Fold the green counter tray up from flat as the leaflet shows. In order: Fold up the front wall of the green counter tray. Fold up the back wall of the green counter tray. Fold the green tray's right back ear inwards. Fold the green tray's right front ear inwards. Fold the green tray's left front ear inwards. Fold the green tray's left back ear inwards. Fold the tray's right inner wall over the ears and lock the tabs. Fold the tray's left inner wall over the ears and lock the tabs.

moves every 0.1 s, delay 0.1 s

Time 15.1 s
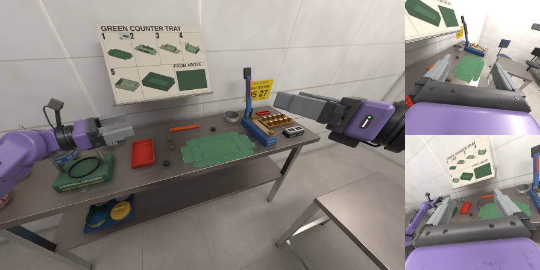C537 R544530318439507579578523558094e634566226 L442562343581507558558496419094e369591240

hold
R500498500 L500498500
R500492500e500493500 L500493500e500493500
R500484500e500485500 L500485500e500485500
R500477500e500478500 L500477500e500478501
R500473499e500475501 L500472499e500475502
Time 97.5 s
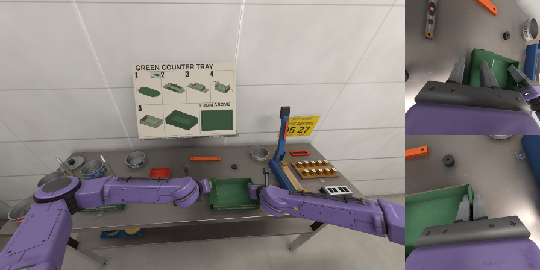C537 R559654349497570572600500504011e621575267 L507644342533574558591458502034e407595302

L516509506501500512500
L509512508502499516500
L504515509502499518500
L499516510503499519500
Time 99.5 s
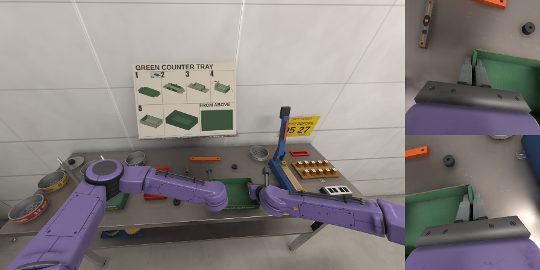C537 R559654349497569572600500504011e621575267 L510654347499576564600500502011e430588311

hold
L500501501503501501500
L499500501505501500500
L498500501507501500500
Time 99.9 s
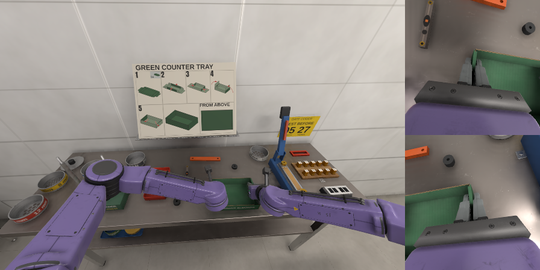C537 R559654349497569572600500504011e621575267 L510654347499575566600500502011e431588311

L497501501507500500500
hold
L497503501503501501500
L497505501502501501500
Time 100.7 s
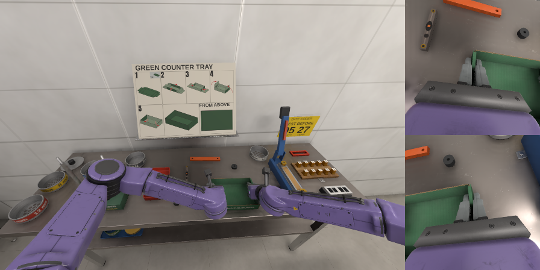C537 R559654350497569572600500504011e621576268 L510653348499568574600499502011e432588312

R502504502503501500511 L498512501
L499509501501501501500
R501503502503502500500 L500506501501501501500
R500501502501502500500 L500505501
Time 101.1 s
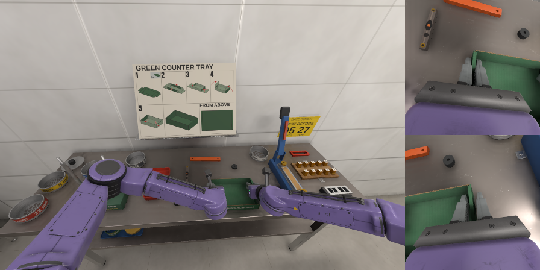C537 R559654350497569572600500504022e621576268 L510653348499568573600499502011e432588312

R499496501500501500500 L500505501501501501500
R499487500499501500500
R500477499497500500500
R500471498496500500500
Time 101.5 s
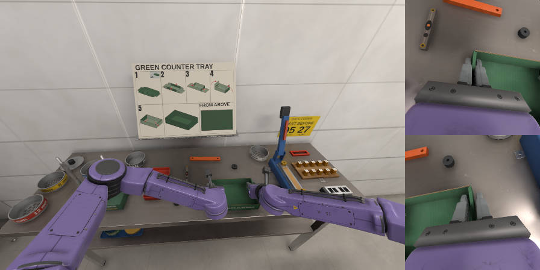C537 R559651349498571571600500502022e621573267 L510653347499568573600500502011e432588311

R501468496495500500524
R507465491495498499500
R513463484495495499538
R520464478496493500500
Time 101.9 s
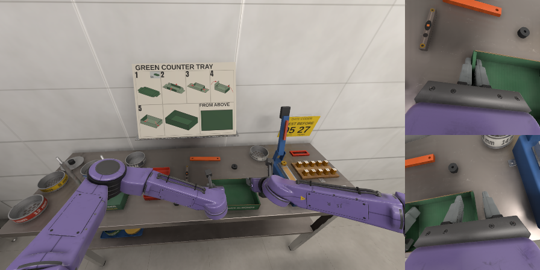C537 R561639346498575566600500504060e624566260 L510653347499568573600500502011e432588311

R524468474496493500500
R526475471496493500500
R525483472496493500500
R517492481
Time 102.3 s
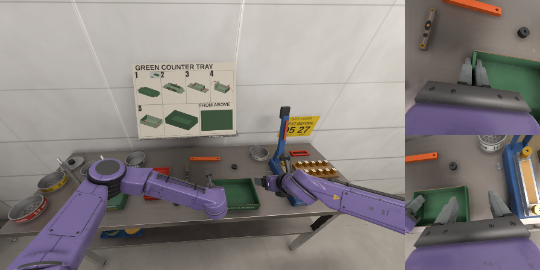C537 R569627337492578562599500512071e632567242 L510653348499568573600500502011e432588311

R508497492
hold
hold
L499504501501500500511
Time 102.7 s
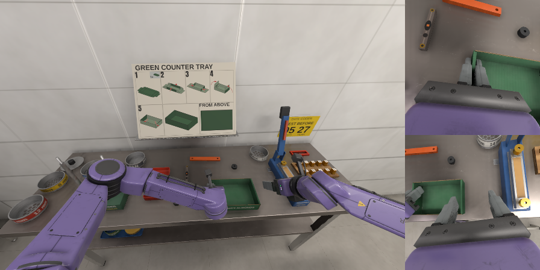C537 R572626333490579561599500516071e633569238 L510653347499568573600500502011e432588311

R501501500 L500503501
L500500501500500500500
L501496501499500500500
L501486500498500500500e498496500
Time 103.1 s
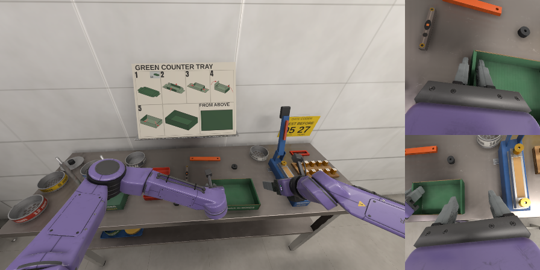C537 R572626333490579561599500515071e633569238 L510653347499569572600500502022e431588311

L501477498497500500500
L500470496495500500500
L499468494495500500524
L494465490495502500500
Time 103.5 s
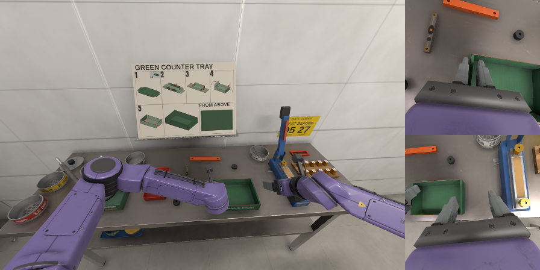C537 R572626333490579561599500515071e633569238 L510645346499573569600500501024e429583311

L488464484496505501531
L481463479496507501500
L477467474496507500500
L475474471496507500500
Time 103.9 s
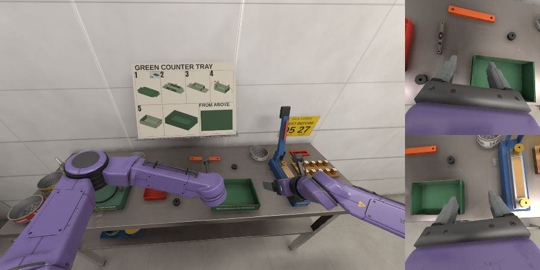C537 R572626333490579561599500515071e633569238 L506632340503576564600500495070e419576309

L476482472497506500500
L483491481498504501500
L492497491
hold
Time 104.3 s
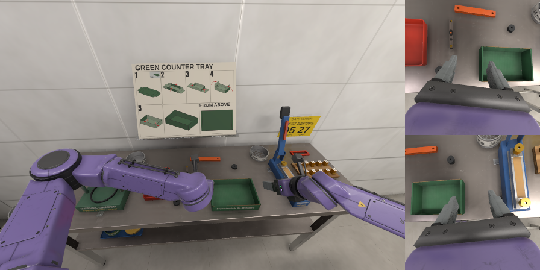C537 R572626333490579561599500515071e633569238 L498626332507578562599500488070e411573306

L500501500499500500500
L500500500
hold
hold
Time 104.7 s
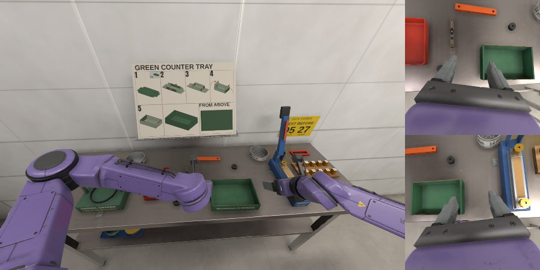C537 R572626333490579561599500515071e633569238 L498626331507579561599500488070e411573305

hold
hold
hold
hold
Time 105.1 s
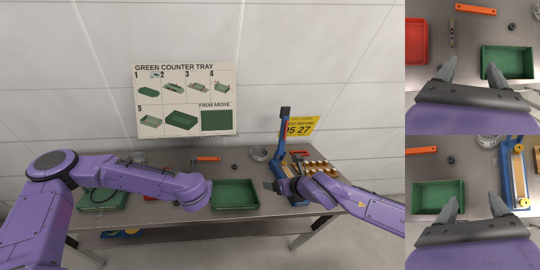C537 R572626333490579561599500515071e633569238 L498626331507579561599500488070e411573305

hold
hold
hold
hold
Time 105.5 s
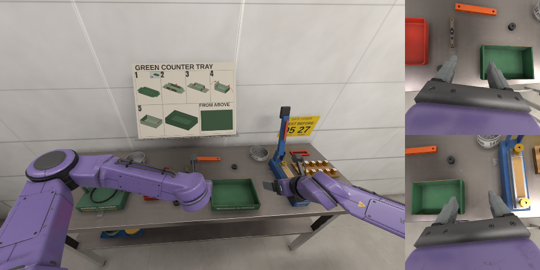C537 R572626333490579561599500515071e633569238 L498626331507579561599500488070e411573305

done
